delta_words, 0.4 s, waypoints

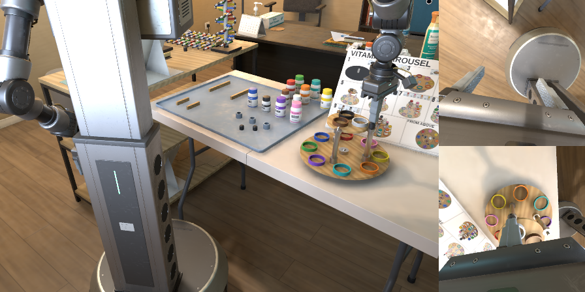R 429 476 930, 1 100 0, -76 1 -65, 0. L -507 789 1140, 4 100 8, 95 -2 -30, 110. Base. Camera 1373, -2 51 86, 100 3 0

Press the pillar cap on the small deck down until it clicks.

R down 4 L right 0 B500500500
